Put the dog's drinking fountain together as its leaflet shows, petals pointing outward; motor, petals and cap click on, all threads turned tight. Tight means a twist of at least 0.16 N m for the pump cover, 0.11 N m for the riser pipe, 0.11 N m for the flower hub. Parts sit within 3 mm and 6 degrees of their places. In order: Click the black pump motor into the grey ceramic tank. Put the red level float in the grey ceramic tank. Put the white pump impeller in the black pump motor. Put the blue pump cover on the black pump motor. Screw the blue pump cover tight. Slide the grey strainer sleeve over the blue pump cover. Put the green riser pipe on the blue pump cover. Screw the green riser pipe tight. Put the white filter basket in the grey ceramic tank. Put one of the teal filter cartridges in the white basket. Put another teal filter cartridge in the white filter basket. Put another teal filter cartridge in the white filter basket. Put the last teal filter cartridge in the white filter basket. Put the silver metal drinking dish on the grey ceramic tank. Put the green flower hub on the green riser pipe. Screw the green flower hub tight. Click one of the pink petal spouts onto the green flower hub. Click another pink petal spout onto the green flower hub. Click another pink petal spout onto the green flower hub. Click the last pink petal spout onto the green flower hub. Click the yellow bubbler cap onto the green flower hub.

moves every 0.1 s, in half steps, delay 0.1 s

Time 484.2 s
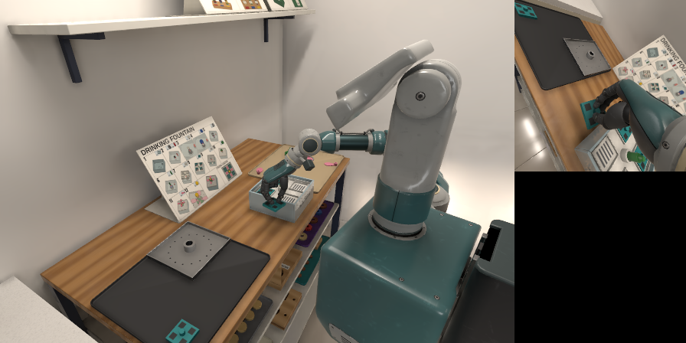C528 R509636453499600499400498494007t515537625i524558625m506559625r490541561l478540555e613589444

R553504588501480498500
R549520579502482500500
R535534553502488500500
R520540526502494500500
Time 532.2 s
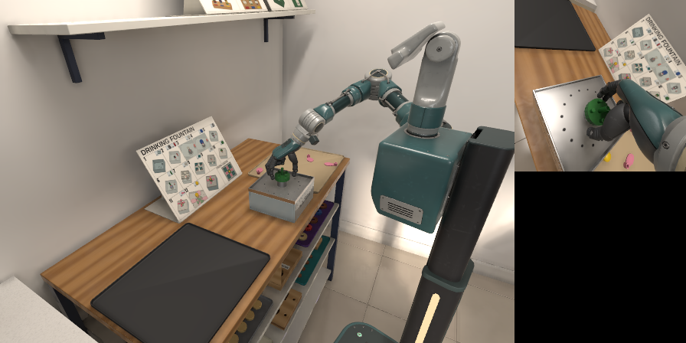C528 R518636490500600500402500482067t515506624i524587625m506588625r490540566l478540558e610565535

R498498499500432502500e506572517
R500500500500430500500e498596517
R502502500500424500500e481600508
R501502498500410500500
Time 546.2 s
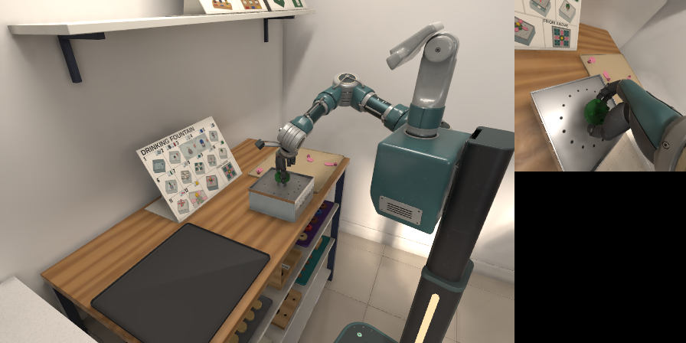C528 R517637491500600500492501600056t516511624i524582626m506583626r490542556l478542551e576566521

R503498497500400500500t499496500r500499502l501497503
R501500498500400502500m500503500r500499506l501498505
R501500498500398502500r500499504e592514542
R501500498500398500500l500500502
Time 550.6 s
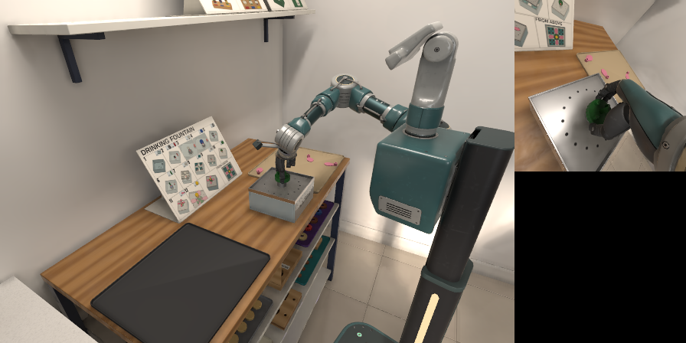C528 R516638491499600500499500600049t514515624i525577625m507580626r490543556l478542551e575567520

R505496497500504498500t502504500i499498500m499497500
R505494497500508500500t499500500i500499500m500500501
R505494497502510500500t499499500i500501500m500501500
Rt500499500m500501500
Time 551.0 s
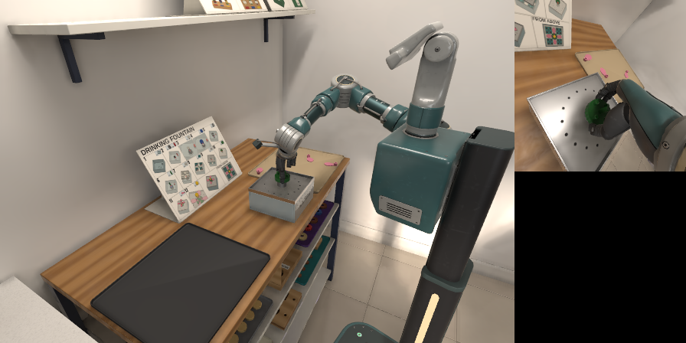C528 R516637491499600500502500600052t514513624i526579625m507581626r490543556l478542551e575567520

R501496498500482498500t500499500i499501500m500502499
R500498498500450500500t501501500i498499500m499498499r500499502l500499502
R501498498500428500500t501503500r500497510l501497509
R503498497500422500500t501509499i498495500m499495499r500497508l501498507e557488532
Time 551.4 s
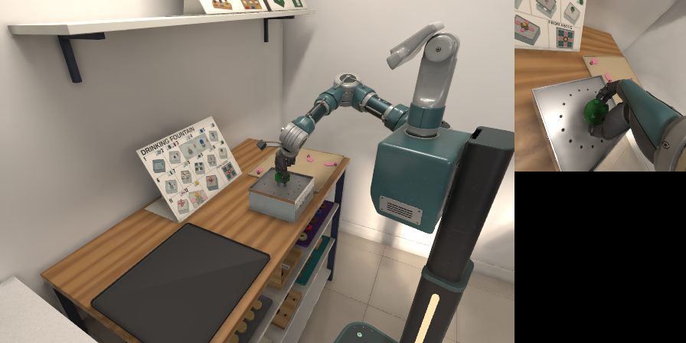C528 R517637491500600500480500598055t515512624i525581625m506582625r490542557l478541552e577566522

R501496496500442500500t500515499i499492500m500493499r500500502l501500502
R501496496500472502500t499517498i499491500m500492499r500500497l501500497
R499498494t496516498i500490499r500500497l500500498
Rr500500497l500500498
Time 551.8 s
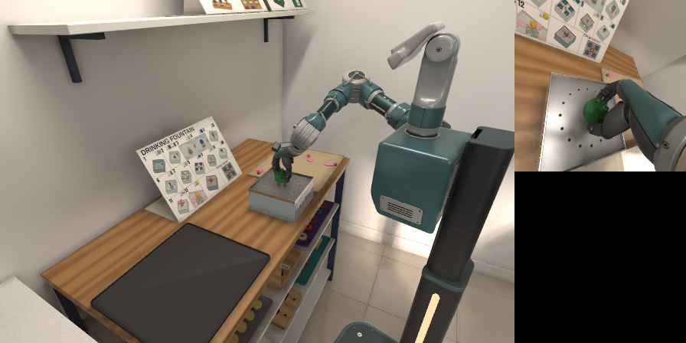C528 R517637491500600500448500586052t518514625i524581626m505581626r490540561l479540556e586565526

R499498496500518500500t496515497l500500498
R499498496500546500500r500501497l500501498
R497500497502566500500
R500500498502574500500t502515498i499492499r500501498l500501498e450508469
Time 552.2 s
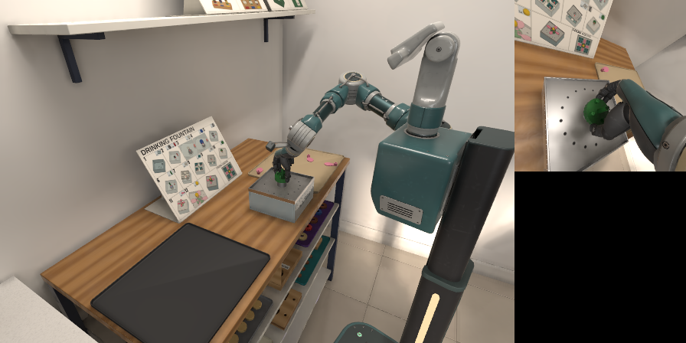C528 R517637490500600499468501595050t510515624i525580625m506581626r490541558l479540553e582565525

R501500498500556500500t506515499m500492498l500501498
R501498498500526500500t511514499i498493499r499501498
R501498498502508500500t512512499i497493499l500501499
R503496497t511512499i497494499m500493498r500501499
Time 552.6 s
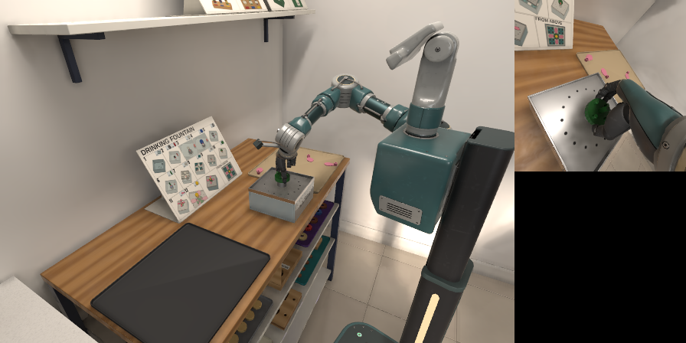C528 R516638490499600499498501600050t508515624i526579625m506581626r490542557l478541552e575567520

Rt505511499i497495500m500494499
Rt501505500i499498500m500497500
Rt498500500i501500500m499500500
R503494497t498499500i500501500m500501500r499499500
Rt499498500i500501500m500501500
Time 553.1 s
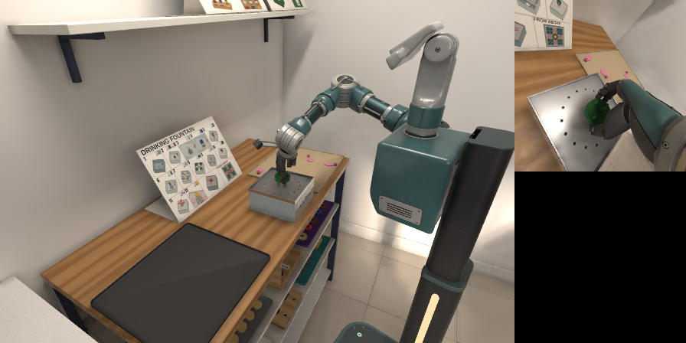C528 R517637491499600500499500600052t514514624i526580625m506582626r490543556l478542551e575567520

Rt499498500i499502500m500502500
Rt500497500i500502500m500503500
Rt501494500i498507500m500506500r500500503l501498503
Ri498505500m500503499r501499503l500499503
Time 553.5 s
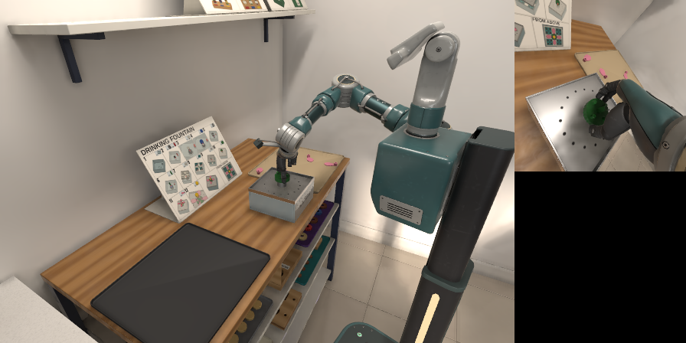C528 R517637491500600500500500600057t513512624i526583625m506584626r489542556l478542551e575567520

R500482498t502496500r501499507l500499503e503480495
R500460498i499500500r500499505e510452489
R501446498500500500500l501498504e514448489
R503444497t501502500i500499500m500498500r500500504l501499505e516452490
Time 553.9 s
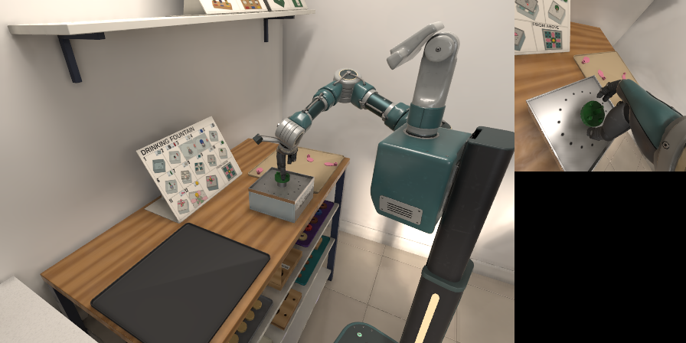C528 R517632491500600500500500600066t515506624i524588625m506587625r490540563l478540555e576562519

R513456513500502500500t500508500i500493500m500493500r500500503e527464502
R530472530500504500500t500512500i500488500m500488500e541480519
R551494552500506500500t500511500i500488500m500488500e558496536
R565512569500508500500t500510500i500488500m500488500e574506546
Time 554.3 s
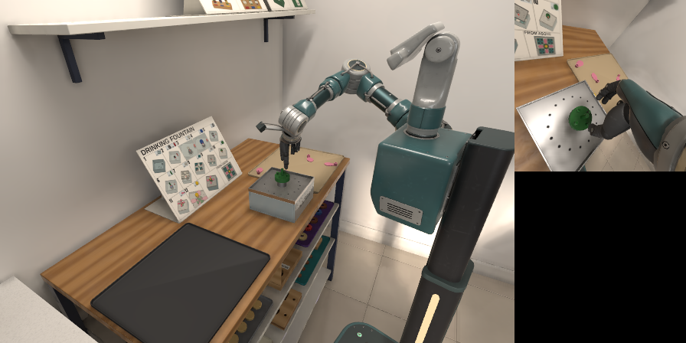C528 R521624495500600500502500600048t515515625i524578626m506578625r490540566l479539559e582554519

R573524577500508500500t500510500i500494500m500495500
R573530577500508500500t500503500i500494500m500495500
R573532575500510500500t500503500
R573534575501510498500t500504499i499496499m500497499e586522533
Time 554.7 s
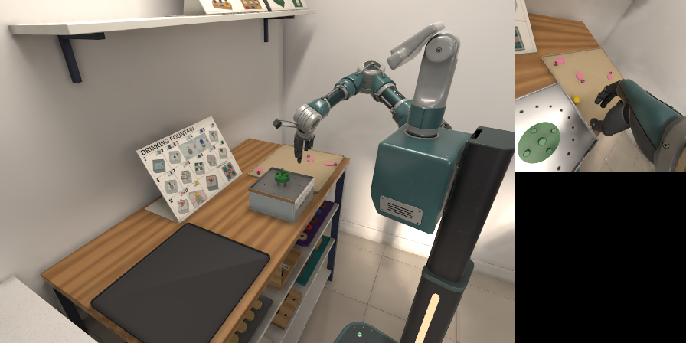C528 R535628510499600500507500600031t515524625i524569626m506570625r490540566l479539559e599557529

R573532575501510498500t500501500i500499500m500499500e588522527
R571532576502508500500t500501500e591526522
R573532575500508500500i500501500e594532517
R573532575500510500500e593532511
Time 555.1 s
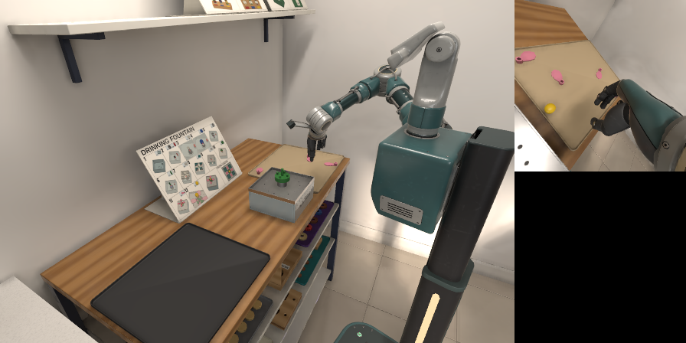C528 R552636529500600500514500599026t515526624i524567626m506567625r490540566l479539559e618562535

R573532575502510500500e590534506
R571532576502508500500e588536500
R573534575502508500500e592550497
R573534575502510500500e586552492
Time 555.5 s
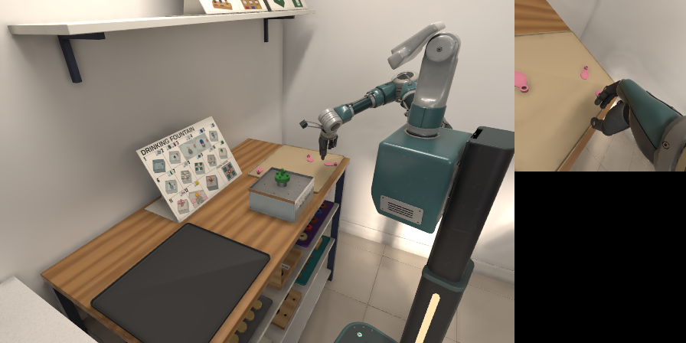C528 R567643546500600500521500598026t515526624i524567625m506567625r490540566l479539559e637569537

R573534575500510500500e583556487
R570534572500508500500
R559534560502508500500
R543530543
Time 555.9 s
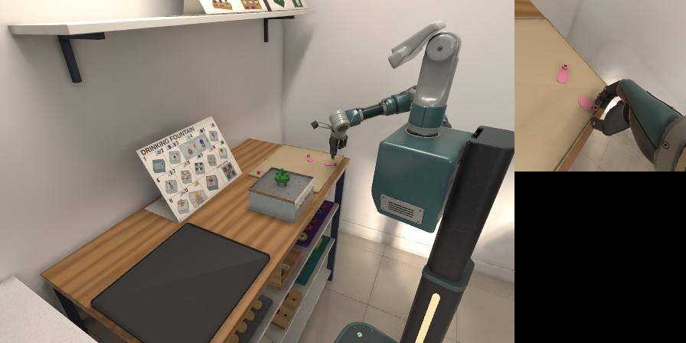C528 R582651562499600499527501596026t515526624i524567625m506567625r490540566l479539559e655580534

R521520522
hold
R501500498
hold
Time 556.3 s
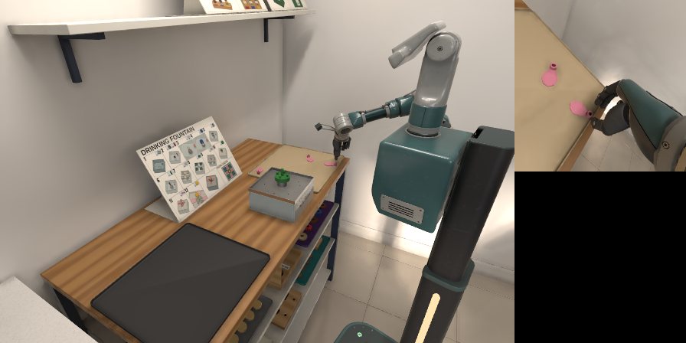C528 R586655567499600500528500596026t515526624i524567625m506567625r490540566l479539559e659582533

R501498498500502500500
R500508498
R498520499
R498528499
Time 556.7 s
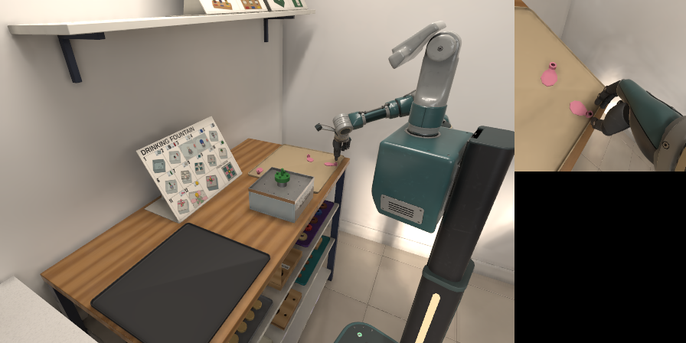C528 R586656567500600500529500596026t515526624i524567625m506567625r490540566l479539559e658583533

R500528498t500502500i500499500m500498500
R501526496t500505500i500496500m500495500
R501522496t500505500m500495500
R500514498t500505500i500496500m500495500
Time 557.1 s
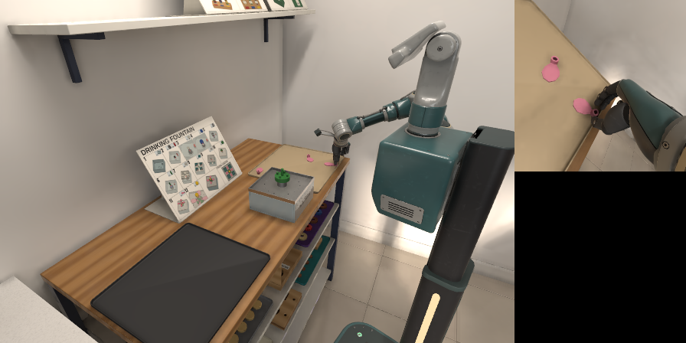C528 R586662567500600500529501596020t515529624i524565625m506564625r490540566l479539559e657584534

R500504498t500504500i500496500m500495500
Rt500504500i500496500m500495500
Rt500504500i500496500m500495500
Rt500499500i500496500m500500499
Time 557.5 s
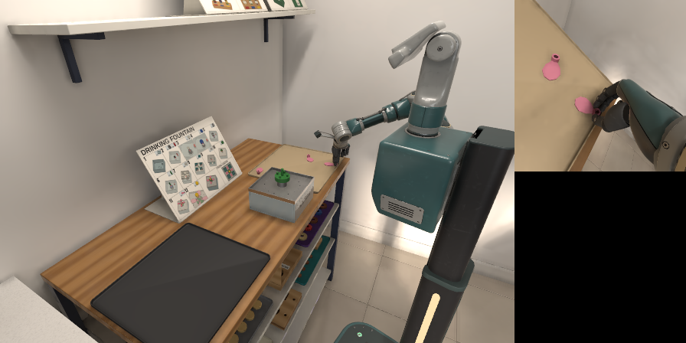C528 R586663567499600500529500596012t515533625i524560625m506559626r490540566l479539559e656585534

Ri500495500
Rt500505499i500499500m500497499
Rt500509498m500495499r500500498l500500498
Rt500508498r500500497
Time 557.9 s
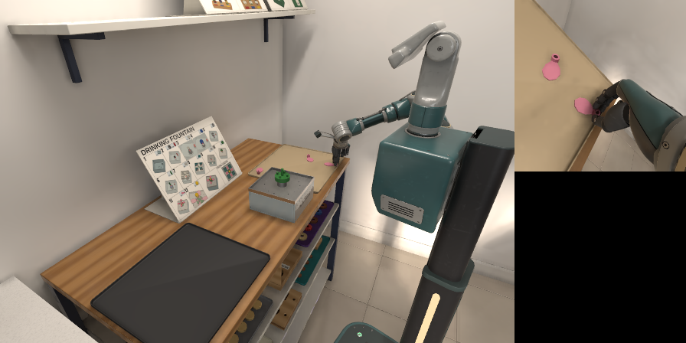C528 R586663567499600500529500596010t515533625i524558626m506558625r490540566l479539559e656584534

Rt500506498i499499499m500497499r500500497l500500497
Rr500500497
Rr500501498l501501498
hold
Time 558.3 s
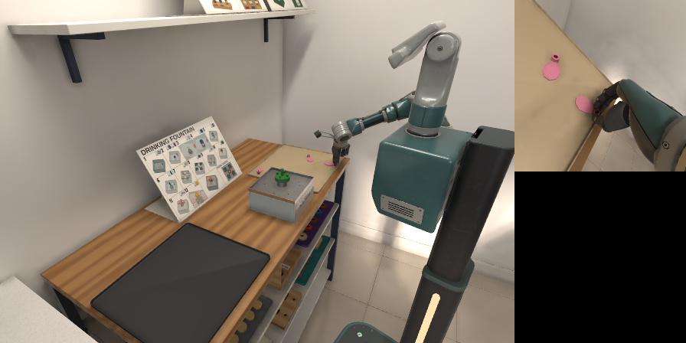C528 R586663567499600500529500596010t515534624i523559625m507558626r490540563l478539556e656584534

R500498498
hold
hold
R496478493500498502500
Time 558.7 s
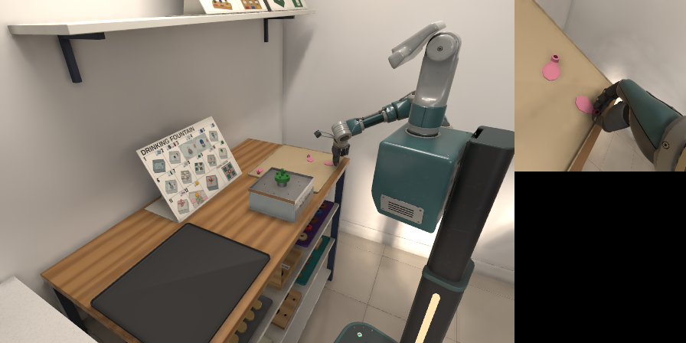C528 R586663567499600500529500596010t515534624i523559625m507558626r490541561l479540555e656584534

R488454484502494501500
R471440466502484500500
R452440445500472498500t500505499m499496498r500500499
R441446434500466500500
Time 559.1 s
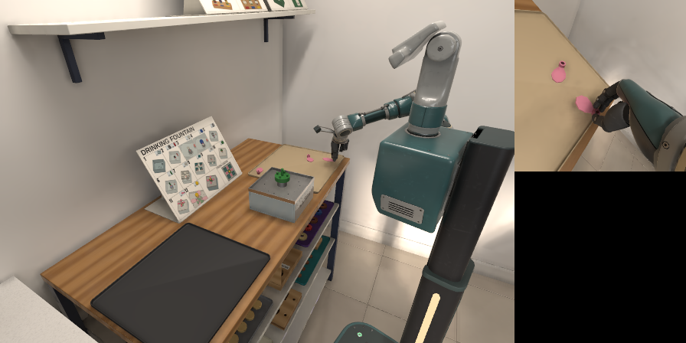C528 R583656564499600500524500597010t515534624i523559625m507558626r490541561l479540555e657583533

R439452430500464500500e475480506
R439456430500464500500e469474507
R438458428500462500500
R438460428500462500500
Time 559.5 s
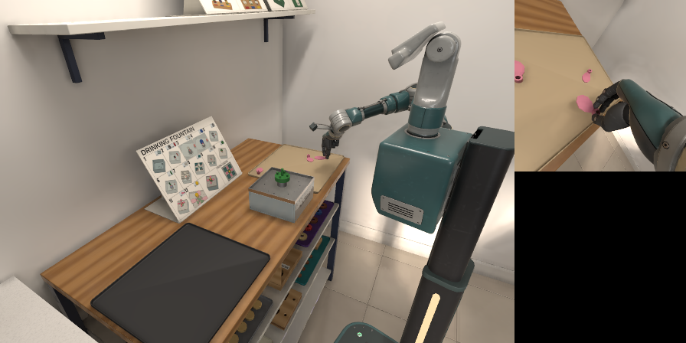C528 R569644548500600501495499600009t516534625i523559625m506557625r490541561l479540555e652579535

R440462428500464500500
R440462428500464500500
R438460428500462500500e451470503
R439460430500464500500
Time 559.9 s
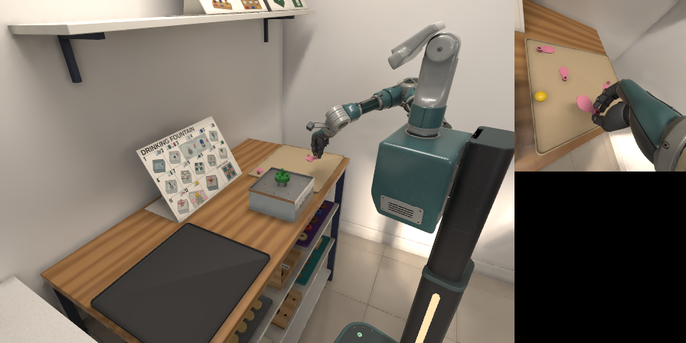C528 R556636533500600501468499595009t516534625i523559625m506557625r490541561l479540555e643574537

R439462430500464500500
R441462430500464498500
R440464428500462498500e446472496
R438466428500462500500t498505499e447470494
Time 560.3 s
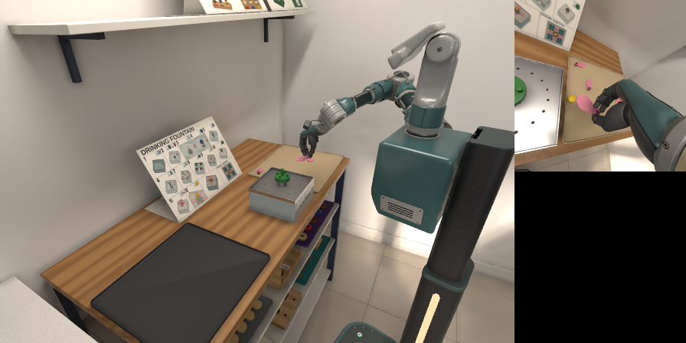C528 R543628519501600501444499583009t516534625i523559625m506557625r490541561l479540555e631568537

R438468428500464500500e447474494
R440470428498464500500e444480490
R441474430498464500500e444484488
R441482430500462500500e444488488
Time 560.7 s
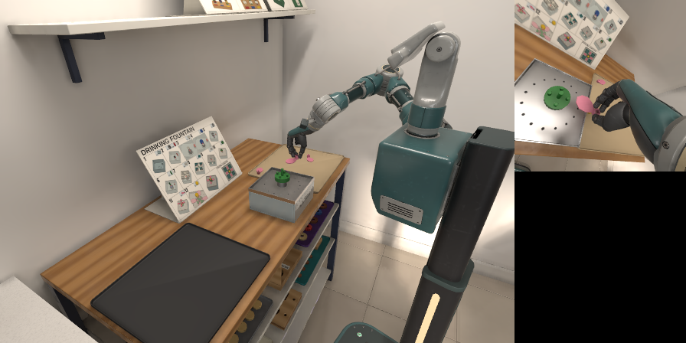C528 R532623506501600501426500567009t515534625i523559625m506557625r490541561l479540555e618562535

R441490430500464500500e442492487
R443504433500466500500e440504487
R450518442500470500500e446510490
R466534461500480500500
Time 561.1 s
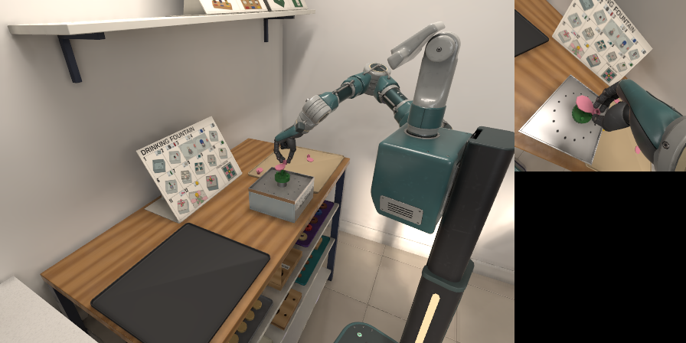C528 R520621492501600502411501545009t515534625i523559625m506557625r490541561l479540555e605560532

R484540477500488500500
R495526489
hold
hold
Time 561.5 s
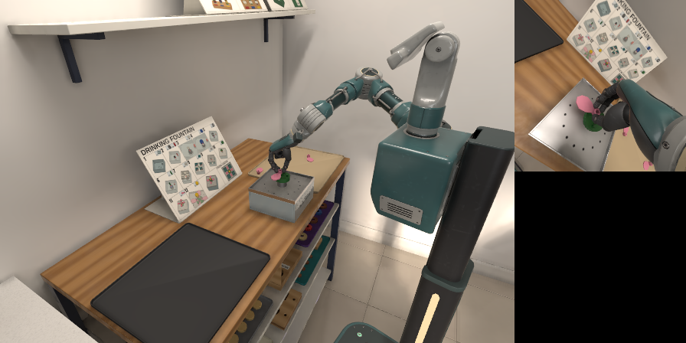C528 R515628486502600502406501535009t515534625i523559625m506557625r490541561l479540555e599563532

R501504496498498500500
R500508498498494499500
R500510498
R500512498500498498500
